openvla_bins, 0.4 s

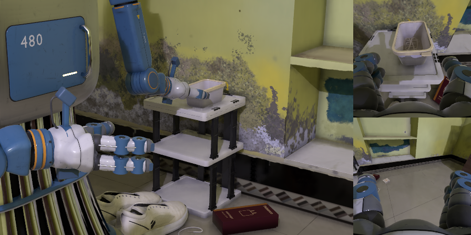R -88 38 923, 87 -7 49, 49 27 -83, 115, tips 0 -72 116, 15 70 117, -15 70 117. L 27 -76 1752, 54 9 83, 82 18 -55, 99, tips 0 61 117, 15 -60 118, -15 -60 118. Camera 844, 1 -96 -29

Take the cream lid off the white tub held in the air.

128 128 128 128 128 128 255 128 128 128 128 128 128 128 128 128 146 138 157 138 130 121 192 128 124 129 128 131 128 128 131 128
